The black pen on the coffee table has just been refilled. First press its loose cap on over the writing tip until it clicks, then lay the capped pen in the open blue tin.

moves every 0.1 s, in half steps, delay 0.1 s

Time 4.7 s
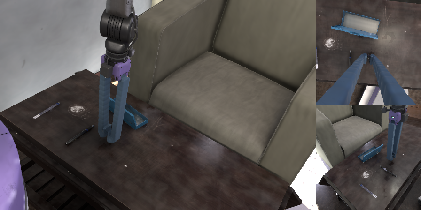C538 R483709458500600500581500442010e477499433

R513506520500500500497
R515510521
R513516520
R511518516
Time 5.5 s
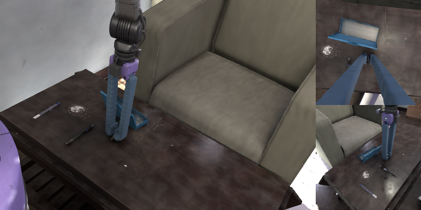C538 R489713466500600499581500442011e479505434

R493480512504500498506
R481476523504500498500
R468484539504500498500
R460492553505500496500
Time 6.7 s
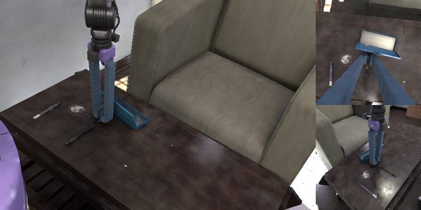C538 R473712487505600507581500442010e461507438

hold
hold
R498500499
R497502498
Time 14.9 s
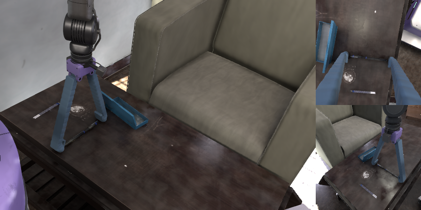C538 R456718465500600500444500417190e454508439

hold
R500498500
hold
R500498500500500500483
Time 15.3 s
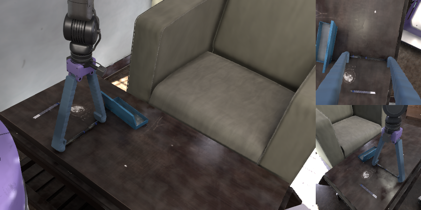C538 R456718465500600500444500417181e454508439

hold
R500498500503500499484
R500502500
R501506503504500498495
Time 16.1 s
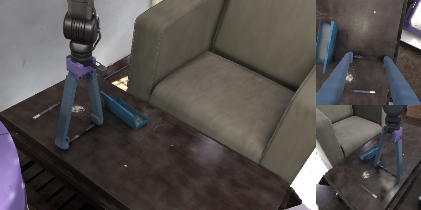C538 R456717465500600500444500417147e454507439

R502508501506500494500
R502506501508500495500
hold
hold
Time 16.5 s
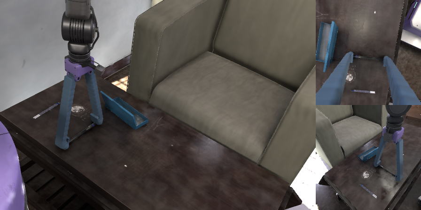C538 R456717464501600502444502417145e452506438

R501510503504498498507
hold
hold
hold
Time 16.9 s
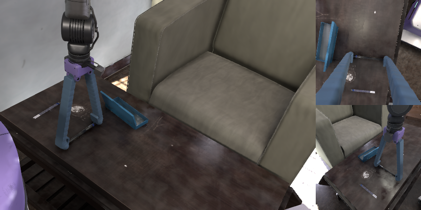C538 R456717464501600502444503417145e452506438

R506512502501500498510
R506514502497500501503
R501510506498500503487
R500508504
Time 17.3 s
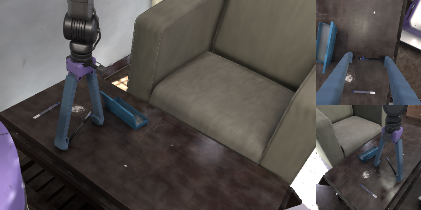C538 R457717465500600500443500418145e454507439

hold
R495508497
R495504497
R495498497499498502500
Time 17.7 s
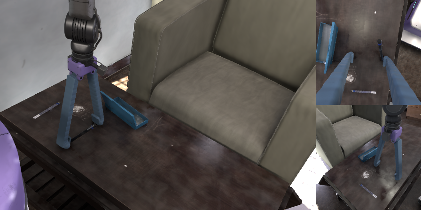C538 R457717465500600500443500418143e454507438

R495492497
R497492498497498501500
hold
hold
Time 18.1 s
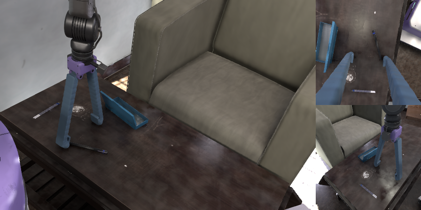C538 R457717465499600499444499417142e454506438

hold
R500488500
R500480500502498501505
R501476498502490501500
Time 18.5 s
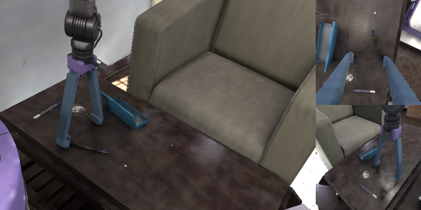C538 R457715465499600499444499417143e454506438

R503478492500480500506
R506484487500458500500
R510492480500438500505
R514498478500426500500
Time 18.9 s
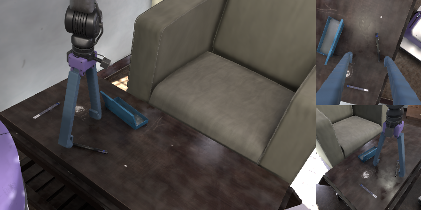C538 R458712463499600500465499406157e455502437

R513498480500424500506
R512498477500422500500
R511498479500424500505
R511496479500424500500
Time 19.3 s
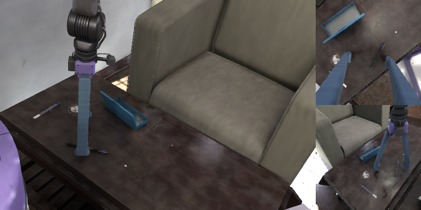C538 R460712458499600500521500402168e458501437

R512496477499426502500
R512496477499426502506
R511498479500426500500
R511498479500428500500
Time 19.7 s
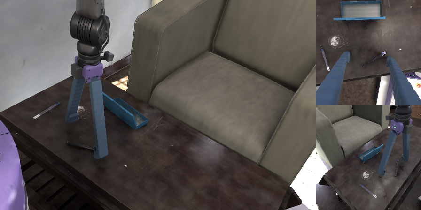C538 R463712453499600499574500433175e461500436

R511498479500430500500
R510496480500434500500
R508496484500450500500
R505496489499466502500
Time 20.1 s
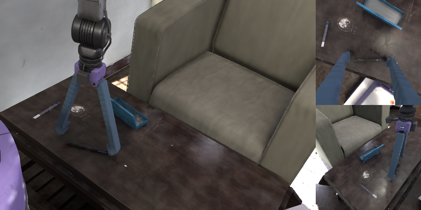C538 R465712450500600499595500470175e463499436

R502498494499482502500
hold
hold
hold
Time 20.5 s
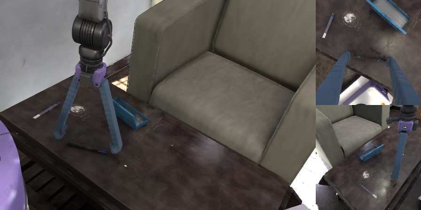C538 R466712448499600499598500481175e463499436

R498502496500500500496
R494508494500498500492
R494516494
R495520492500498500496
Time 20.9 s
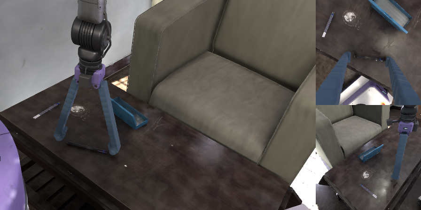C538 R465714448499600499598500482167e463501436

R497516493
R499512497500498500491
R500508500
R498506499501500498495
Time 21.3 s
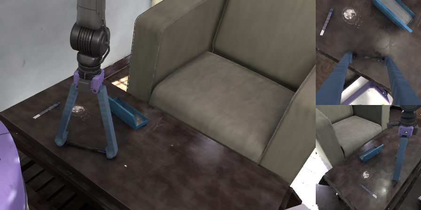C538 R465718447500600498599500483154e463505437

R498506499
R497508501497500498492
R497506501
hold
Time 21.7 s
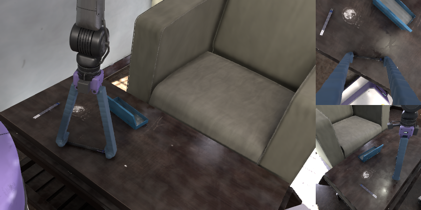C538 R465718447500600499599500483147e463504437

R498506499
R498504499499500497494
R498498499
R498492499500500500500
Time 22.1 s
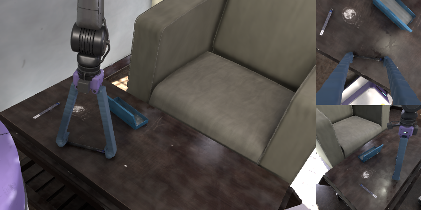C538 R465717447500600498598500483146e462504437

R499488502
R499488502500500500506
hold
hold
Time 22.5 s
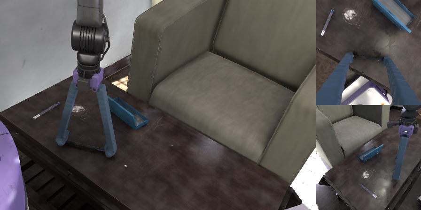C538 R465716447500600498599500483146e462503437

hold
R500482500
R500464500
R502442504503502499500
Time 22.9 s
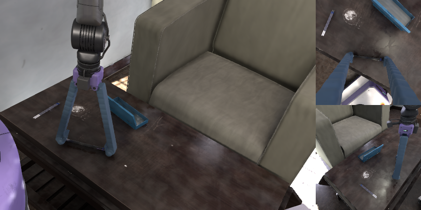C538 R465714447500600499599500483146e462502437

R507430511503504499500
R519424531501508498500
R528424549499514497500
R538428564499520497500
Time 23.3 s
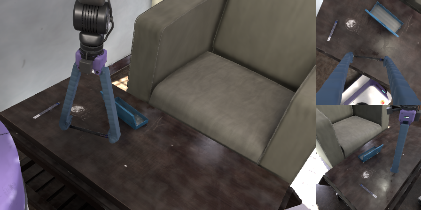C538 R468698453501600501597499477146e463486432

R543434574501522498500
R543456574503522499500
R544478577503522499500
R543492574503522499500
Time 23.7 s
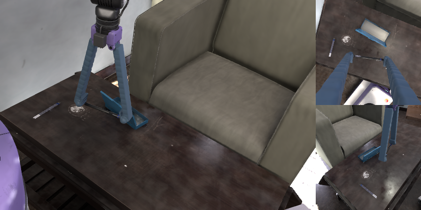C538 R476688467501600500593499463146e467481430

R543496574503522499500
R545496575504522498500
R543498574503520499500
R545498575503520499500
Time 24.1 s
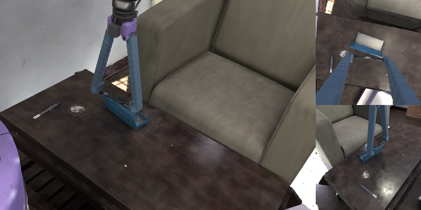C538 R486688484501600500585499448146e471487431

R543500574503522499500
R539512569504520500500
R532526558503516499500
R523546538503512499500
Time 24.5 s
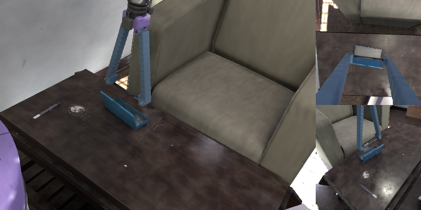C538 R496691500500600499576499435146e477502434

R511560521
R505554508
R501534503
R498512499
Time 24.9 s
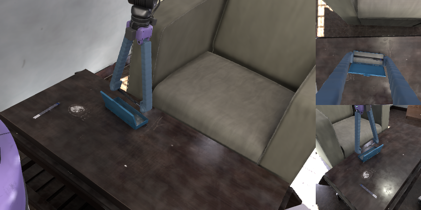C538 R497702503500600500574500433146e478514435

R498502499
hold
hold
hold
R498504496
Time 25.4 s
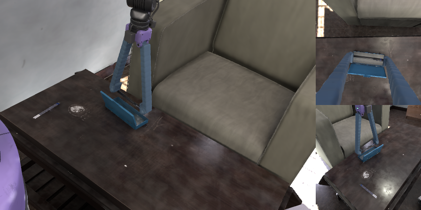C538 R497702503500600500574500433146e478514435

R498516496
R496530495
R497538493500502500500
R499534494
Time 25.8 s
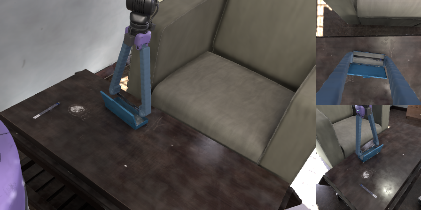C538 R497707502500600499574500433146e478520436

R499524497
R500512500
R500506500
hold
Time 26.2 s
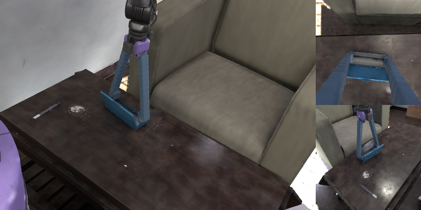C538 R497713502500600500574500432146e478523436

R498502499500500500504
hold
hold
hold
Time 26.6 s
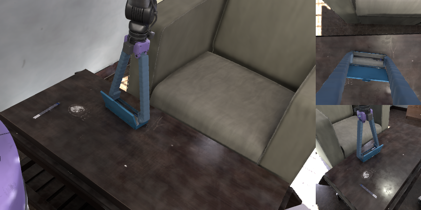C538 R497713502500600500574500432146e478523436

hold
R498500499500500500510
R498496499500500500508
R498492499
R500482500500500500504
R502464504
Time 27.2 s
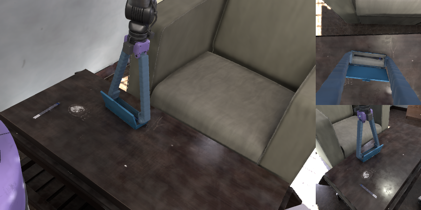C538 R497712502500600500574500432154e478522436

R506444506500500500514
R508424510
R512410515498500499510
R514406516
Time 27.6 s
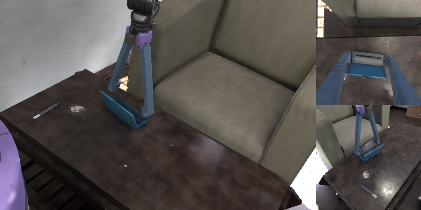C538 R498702503500600501574501432168e479513435

R514408516497500501511
R513424513
R510444511
R504470505
